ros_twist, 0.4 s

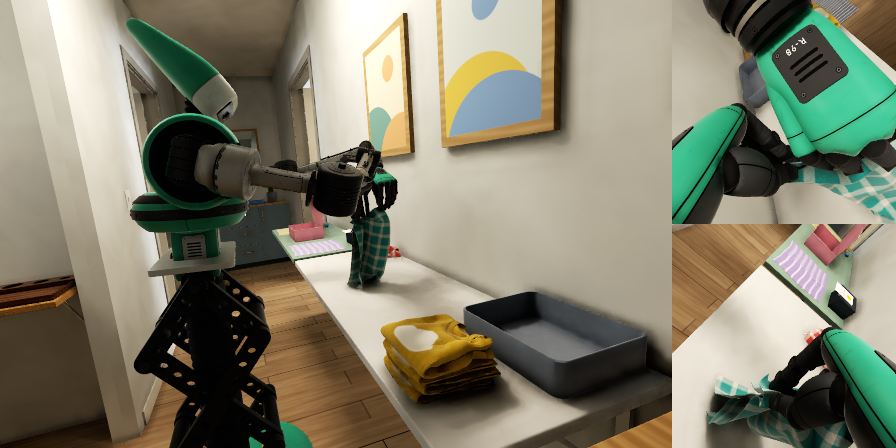R 463 73 244, 1 -1 -100, -3 100 -1, 0, tips 15 36 124, 21 51 126, 9 51 127, -13 47 122, -27 49 109. L 556 72 274, 0 0 -100, -6 100 0, 0, tips 16 -42 125, 22 -53 126, 4 -48 125, -12 -47 122, -27 -49 110. Base. Camera 101 -948 408, 27 95 -16, 95 -29 -9

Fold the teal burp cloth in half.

right_twist: {linear: {x: 0.001, y: -0.094, z: -0.032}, angular: {x: 0.00, y: 0.00, z: 0.00}}
right_gripper: {position: 0.000}
right_thumb: {thumb_x: 0.000, thumb_y: 0.000, thumb_z: 0.000}
right_index: {index_x: 0.000, index_y: 0.000, index_z: 0.000}
right_middle: {middle_x: 0.000, middle_y: 0.000, middle_z: 0.000}
right_ring: {ring_x: 0.000, ring_y: 0.000, ring_z: 0.000}
right_little: {little_x: 0.000, little_y: 0.000, little_z: 0.000}
left_twist: {linear: {x: -0.001, y: -0.100, z: -0.032}, angular: {x: 0.00, y: 0.00, z: 0.00}}
left_gripper: {position: 0.000}
left_thumb: {thumb_x: 0.000, thumb_y: 0.000, thumb_z: 0.000}
left_index: {index_x: 0.000, index_y: 0.000, index_z: 0.000}
left_middle: {middle_x: 0.000, middle_y: 0.000, middle_z: 0.000}
left_ring: {ring_x: 0.000, ring_y: 0.000, ring_z: 0.000}
left_little: {little_x: 0.000, little_y: 0.000, little_z: 0.000}
cmd_vel: {linear: {x: 0.000, y: 0.000}, angular: {z: 0.000}}
